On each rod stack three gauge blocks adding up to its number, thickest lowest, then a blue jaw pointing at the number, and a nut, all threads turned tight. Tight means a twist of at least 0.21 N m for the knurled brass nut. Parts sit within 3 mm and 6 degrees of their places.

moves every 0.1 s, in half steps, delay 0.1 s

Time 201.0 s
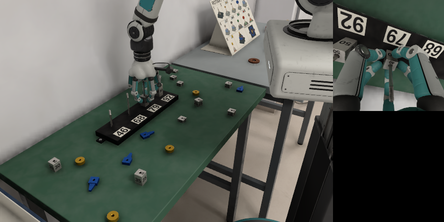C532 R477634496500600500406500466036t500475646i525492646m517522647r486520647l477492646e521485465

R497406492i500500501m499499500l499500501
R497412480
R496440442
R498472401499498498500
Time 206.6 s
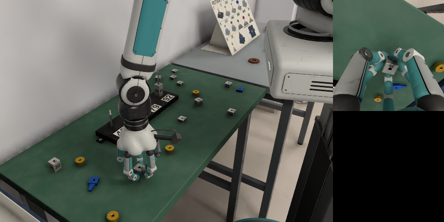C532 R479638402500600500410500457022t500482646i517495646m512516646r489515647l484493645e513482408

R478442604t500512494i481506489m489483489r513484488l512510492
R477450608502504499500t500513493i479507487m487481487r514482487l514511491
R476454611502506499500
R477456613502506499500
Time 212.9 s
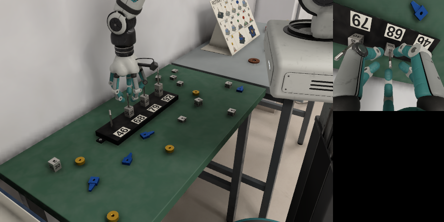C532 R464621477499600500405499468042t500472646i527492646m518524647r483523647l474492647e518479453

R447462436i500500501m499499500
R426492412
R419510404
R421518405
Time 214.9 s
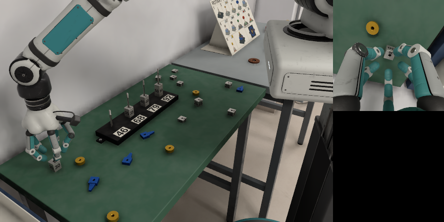C532 R416633415500600500406500466041t500472647i527492647m517523647r483523647l473492647e499514419

R495546498
R495546498
R496540499
R496528499
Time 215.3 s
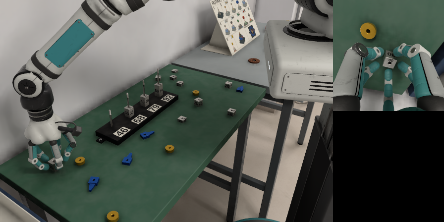C532 R416642415500600500405500467041t500472647i527492647m517523647r483523647l473492647e498521419

hold
hold
hold
hold
R495506498
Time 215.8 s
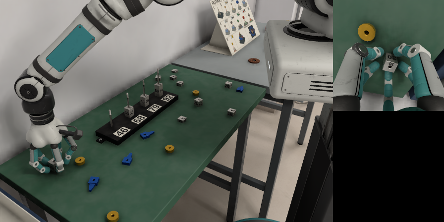C532 R416644415500600500406500467041t500472647i527492647m517523647r483523647l473492647e498524419

hold
R495506498
hold
hold
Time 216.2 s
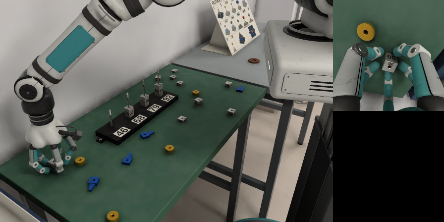C532 R416644415500600500406500467041t500472647i527492647m517523647r483523647l473492647e498524419

hold
Rt500503500i496501500m498497500r502497500l504501500
Rt500505500i494501500m497496500r503496500l505501500
Rt500505500m497496500l506502500
Rt500505500i494502500m497496500r503496500l506502500
Rt500505500i494502500m497496500r503496500l506502500
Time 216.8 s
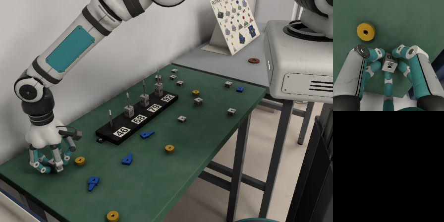C532 R416644415500600500406500467033t500476647i523492647m515520647r485520647l477493647e498524419

Rt500505500i494502500m497496500r503496500l506502500
Rt500505500i496501499m497496500r503496500l502500499
Rt500500499i499500499m500499500r503496500
Rm500499499r502497500
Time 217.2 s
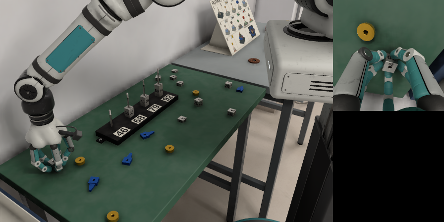C532 R416644415500600500406500467025t500480647i519494648m512517648r488516647l481494648e498524419

Rt500507497i489504495m494491495r505493496l510504496
Rt500513494i481507490m489485490r509488491l517507491
R497504497
R497494497i483506491r509488491l514507492
R497476499t500510495m490485491r510488491
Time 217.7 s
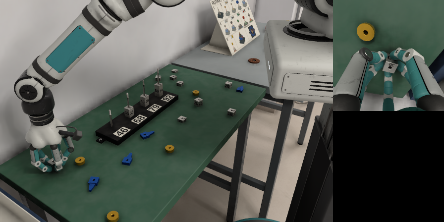C532 R416644415500600500406500467022t500483646i517495647m512517647r489515647l484493646e498524419

R508458516i482505490m490483490r511487490l514508492
R528446543t500511494i481506489m489482489r512486489l515508491
R547444566t500513493i479506487m488481487r513484488l517509490
R558446577t500514493i477507486m487480486r513483487l518510489
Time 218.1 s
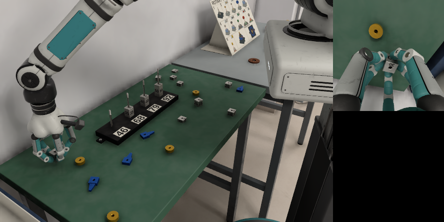C532 R419636419500600500405500467021t500483646i517494647m512517647r489515646l485494646e499513421

R561452582
R562456584l517510489
R563458586
R565462587
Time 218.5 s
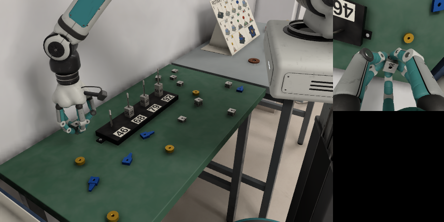C532 R433624437499600500406499467021t500483646i517494647m512517647r489514646l485494646e505493430

R565466587
R565468587
R565470587r514484487l516511489
R566474589
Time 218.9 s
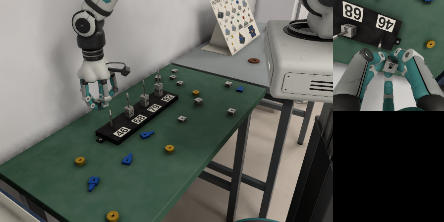C532 R447616457499600500406499467021t500483646i517494647m512517647r489515646l485494646e514480440

R567478591
R567480591
R569482590
R569484590
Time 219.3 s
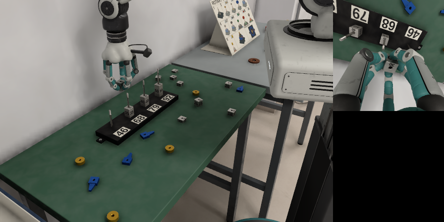C532 R462610477499600499406499467021t500483646i517494647m512517647r490515646l485494646e523472450

R567486591
R567486591i478508485l516512489
R568488588
R565492585
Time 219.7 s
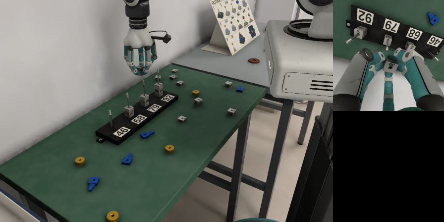C532 R477607497499600499406499467021t500483646i517495647m512517647r490515646l485494646e532468459

R552500568
R533510545
R514514522
Rt501513493i478508486m487479486r514483486l515512490
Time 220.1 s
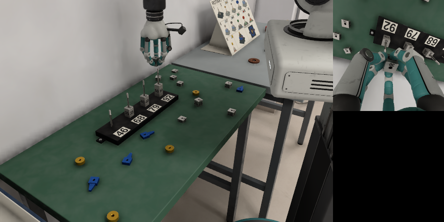C532 R489606513500600499406499467021t500483646i517495647m512517647r490515646l485495646e538467466

hold
hold
hold
hold
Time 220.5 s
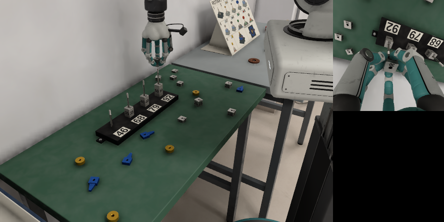C532 R490607514500600500406500467021t500483646i517495647m512517647r490515646l485495646e538468467

hold
R498500501
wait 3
R499510498t501512493r515482486l514512490
R500516500
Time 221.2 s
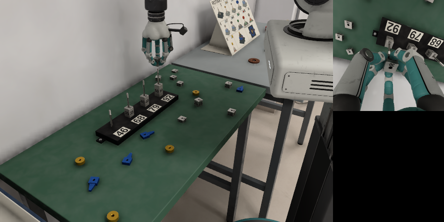C532 R490607514500600500406500467021t500483646i517495647m512517647r490515646l485495646e538468467

R500518500
R497516499
R497514499
R497512497
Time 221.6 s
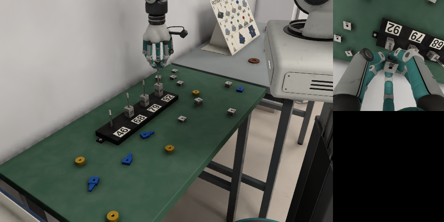C532 R490610514500600500406500467021t500483646i517495647m512517647r490515646l485495646e537469468

R497508497
Rt501512493i478509486m486479485l513512491
hold
hold
R497514499t501512493
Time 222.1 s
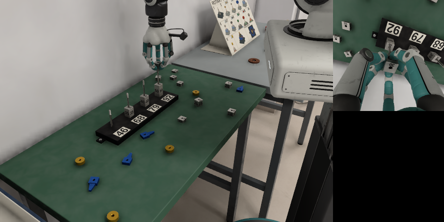C532 R490611514500600500406500467021t500484646i517495647m512517647r490515646l485495646e536470469

R497530499t501512493
R497548499t501512493
R497556499t501512493m486478485l512512491
R497554499t501511494
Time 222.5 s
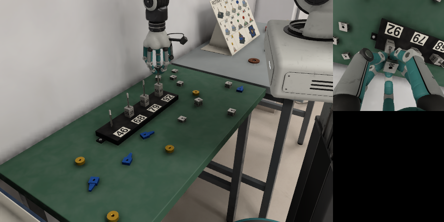C532 R490617514500600500406500467021t500484646i517495647m512517647r490515646l485495646e534474471

R497544499t501511494
R497528497t501511494r515482485
R497516497t501511494l512512492
R497508499t501511494
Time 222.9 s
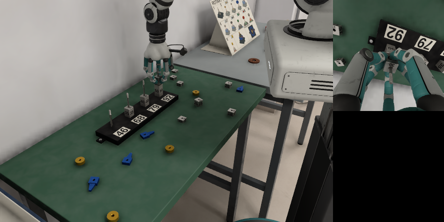C532 R490626514500600500406500467021t500483646i517495647m512517647r490515646l485495646e531480474

Rt501511494
Rt501511494
Rt502511494
Rt501508495i483507490m489483489r512486489l510507494
R497504497500502500500t500503499i494503497m496494497r504495497l503503498
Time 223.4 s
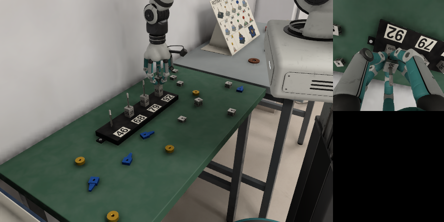C532 R490627514500600500406500467021t500483646i517495647m512517647r490515646l485495646e531480474

Rt500499500i501500500m500501500r500501500l499500500
Rr500501500
Rt500499500m500501500r500501500l499500500
Ri500500499l499500500
R497502497502502499500t500497500i502499500m502502500r498502500l497500500
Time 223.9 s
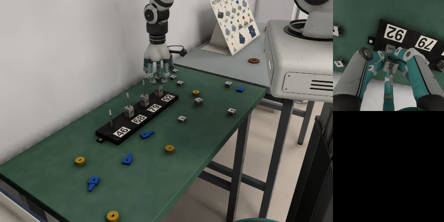C532 R490627514500600500405500468026t500481646i519494647m513519648r489517647l483494647e531480474

R497486499t500493499i507498499m504505499r496505499l491498499
R497462499t500489499i510497499m505507499r494508499l488497499
R499436498t500492500i507498499m503504499r496505500l492498500
R503420497t500496501i504499500m501501500
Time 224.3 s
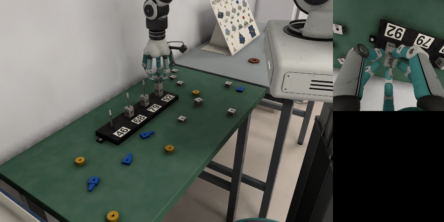C532 R490621514500600501405500469039t500473646i525492646m517523647r485522646l475492646e532477473

R528428488t500500501
R555452476
R578500470
R588544466i499500500
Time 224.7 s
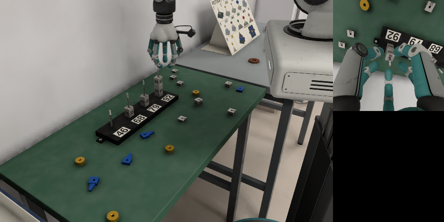C532 R499608511499600501405500469042t500472647i528491646m517524647r483523647l473491647e541465467

R590570466
R585576465
R580578467
R571576472
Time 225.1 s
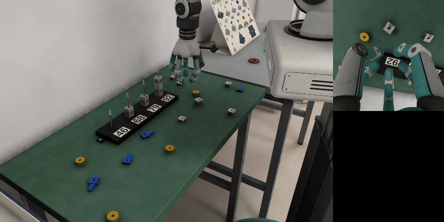C532 R519622505500600500405500469041t500472647i527491646m517523647r483523647l473491647e544466470

R548564480500500500500
R521546488
R504526494
hold
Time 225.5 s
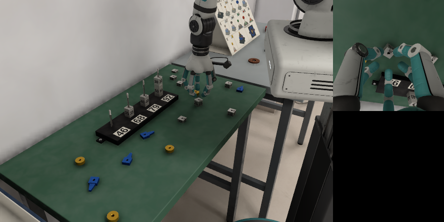C532 R528634502499600500405499469041t500472647i527491646m517523647r483523647l473491647e543473478

hold
hold
R497516499
R497532499
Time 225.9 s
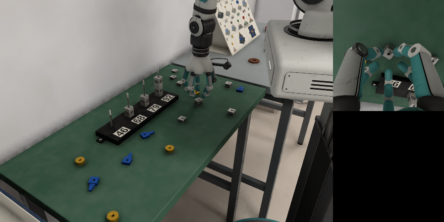C532 R528635502499600500405499469041t500472647i527491646m517523647r483523647l473491647e543473479

R497542499
R497542499500500500500
R497534499
R497522499500500500500
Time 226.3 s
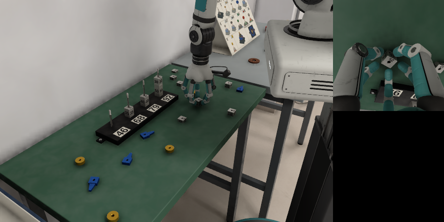C532 R528643502499600499405499469041t500472647i527491646m517523647r483523647l473491647e540480483

R497512499
R497506497
hold
hold
Rt500502500i499500500m499498500r501498500l502500500
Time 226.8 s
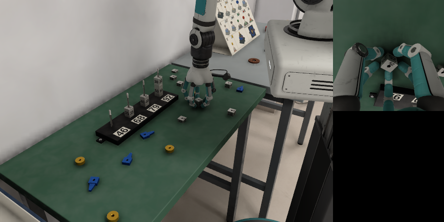C532 R528645502499600499405499469041t500472647i527491646m517523647r483523647l473491647e539483484

Rt500505500i496501500m497496500r503496500l505501500
Rt500505500m497496500
Rt500505500i496501500m497496500r503496500l505502500
Rt500505500i496501500m497496500r503496500l505502500
Rt500505500i496501500m497496500r503496500l505502500
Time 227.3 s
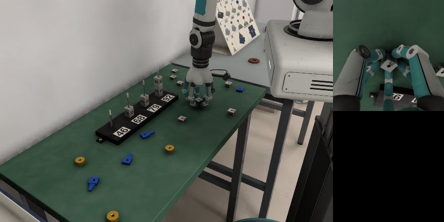C532 R528645502499600499405499469031t500477647i523492646m514519647r486519647l478493647e539483484

Rt500505500i496502500m497496500r503495500l505502500
Rt500505500i496502500m497495500r503495500l505502500
Rt500501499i499500499m499498499r501498499l502500499
Rt500506497i491503496m494492495r506493495l509502495
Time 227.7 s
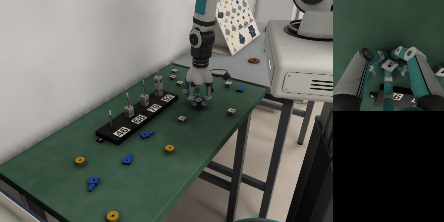C532 R528645502499600499405499469023t500481648i520494647m512516648r488516648l481495648e539483484

Rt500512493i484505491m489486490r511487490l517504490
Rt500516491i479507487m487482486r513484487l521506487
R496498499m488483487r513485488l519505488
R496482499r513487489l518503489
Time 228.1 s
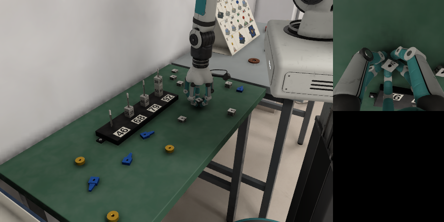C532 R528645502499600499405499469019t500483646i519494646m511515646r489513645l484497645e539483484

R493462498r513489491l517501490
R471438496501498497500t500510494i486504492m492488492r510494494l511499494
R447420494501494497500t500511494i485505492m492487492r510493494l512499494
R429414492501488497500t500512493i482505490m490485490r512492493l515499493
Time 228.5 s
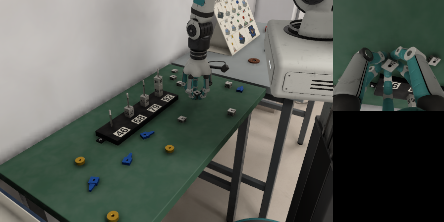C532 R524635501499600500405499468019t500482646i519494646m511515646r489513645l484497645e540476479

R420416491499482498500t500514492i480506488m489483488r513490491l517500491
R414420491499478498500t500515492m488483488r514490491l518500491
R407426491500476500500i479506487l518499490
R398442488500476500500
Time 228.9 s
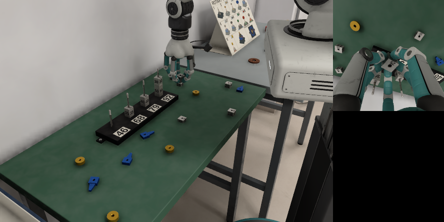C532 R507616499500600500411501455019t500482646i519493646m511515646r489512645l484496645e541465466

R391460486500478500500
R389480487498480501500
R396496489498484501500m489482488r515491491l518498490
R424512491
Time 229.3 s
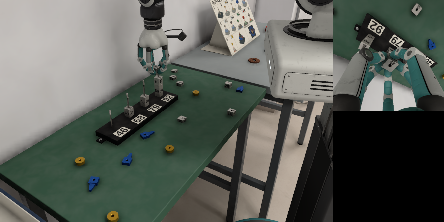C532 R485608496500600500419500441019t500483646i519493646m511515646r490512645l484496645e536465459

R455520493
R482516496t500515491r514492491l517497490
hold
R497502499i479507487m488483487l517496491
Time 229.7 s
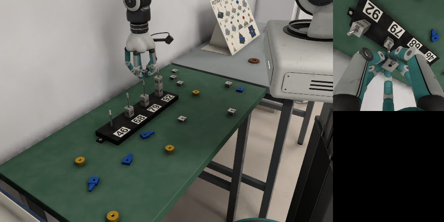C532 R476611495500600500420500440019t500482646i519493646m512515646r490513645l484496645e530470459

R497502499500498500500
Rr514493492l517495491
hold
hold
R496510499500502500500
